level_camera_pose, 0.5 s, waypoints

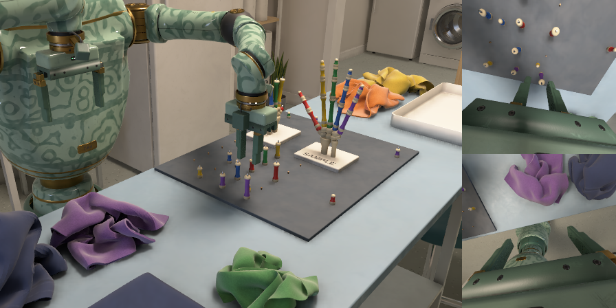R -309 351 946, 0 100 0, -66 0 -75, 110. L 52 481 1011, 0 100 0, 76 0 -65, 32. Base. Camera 1391, 1 43 90, 100 -2 0
R423588486500600500434500425110 L513620503500600500576500435032 B500500500

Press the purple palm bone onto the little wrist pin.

R423588487500600500434500425110 L512623498500600499576499435032
